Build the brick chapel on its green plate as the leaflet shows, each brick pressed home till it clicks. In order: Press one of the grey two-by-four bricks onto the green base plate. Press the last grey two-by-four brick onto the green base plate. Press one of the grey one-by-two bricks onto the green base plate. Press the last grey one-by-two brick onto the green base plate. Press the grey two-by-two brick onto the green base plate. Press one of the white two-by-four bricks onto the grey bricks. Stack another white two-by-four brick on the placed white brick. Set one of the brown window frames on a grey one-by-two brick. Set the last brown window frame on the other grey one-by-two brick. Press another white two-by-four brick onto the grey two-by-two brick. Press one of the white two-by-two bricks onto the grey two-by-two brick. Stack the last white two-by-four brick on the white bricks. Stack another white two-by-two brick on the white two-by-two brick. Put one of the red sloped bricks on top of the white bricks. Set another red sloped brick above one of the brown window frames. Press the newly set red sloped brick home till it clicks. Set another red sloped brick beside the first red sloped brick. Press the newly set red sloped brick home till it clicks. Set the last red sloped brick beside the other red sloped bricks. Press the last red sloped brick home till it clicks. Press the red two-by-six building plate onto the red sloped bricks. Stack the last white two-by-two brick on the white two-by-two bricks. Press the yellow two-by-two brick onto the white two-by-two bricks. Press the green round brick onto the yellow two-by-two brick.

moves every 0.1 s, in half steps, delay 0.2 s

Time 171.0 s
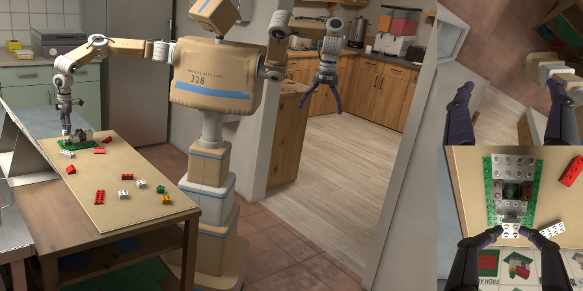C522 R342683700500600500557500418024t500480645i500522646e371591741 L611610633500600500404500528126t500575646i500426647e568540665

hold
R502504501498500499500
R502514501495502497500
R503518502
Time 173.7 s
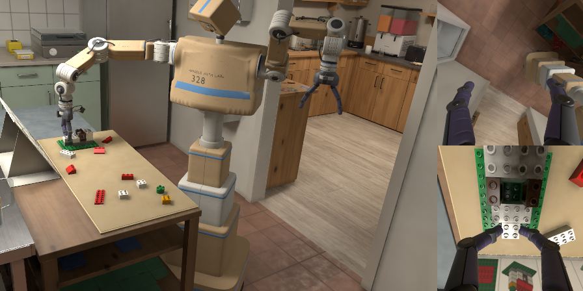C522 R343691701499600499557499418024t500480645i500521645e371595740 L611610633500600500404500528126t500575646i500426647e568540665

R503500502t500498500i500502500
R502498504t500497500i500504500
R502484504t500490500i500510500
R504466500500504500500t500486501i500513501
R510450480500524500500t500489501
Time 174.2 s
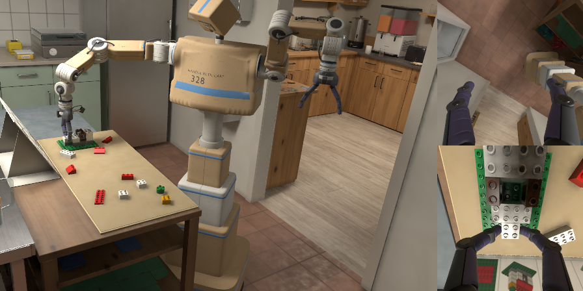C522 R343691701500600499557500418030t500477645i500524646e371595740 L611610633500600500404500528126t500575646i500426647e568540665

R517446459500548500500i500505501
R524464440500568500500i500501500
R527486432501578498500
R529504428501582498500
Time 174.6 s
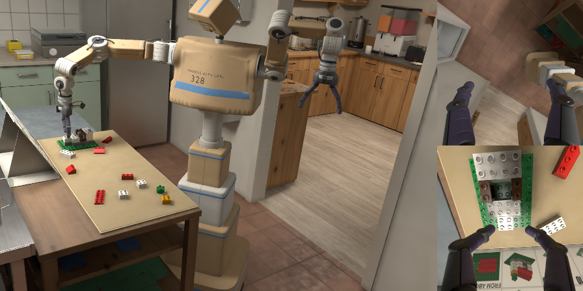C522 R344683697500600499543499410054t500465646i500535647e372592739 L611610633500600500404500528126t500575646i500426647e568540665

R528512430500578500500
R527518435501570503500
R525520442499558502500
R517524461499538502500
